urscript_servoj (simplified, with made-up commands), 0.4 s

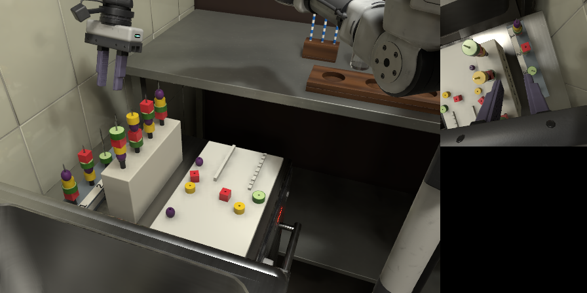R joints 27 95 -86 88 111 -80 -50, 751 245 278, -12 35 -93, 94 34 1, 32. Torso joints 664. Base. Camera 54 607 664, 57 -57 -59, -70 -71 1
servoj([0.4683, 1.6507, -1.4992, 1.5346, 1.9301, -1.3931, -0.8657])
rq_move(182)
set_torso([0.664])
set_base([0.000, 0.000, 0.0000])

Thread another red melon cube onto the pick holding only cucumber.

servoj([0.6771, 1.6595, -1.4675, 1.8688, 1.9407, -1.3616, -0.7494])
set_torso([0.663])
set_base([0.000, 0.000, 0.0001])
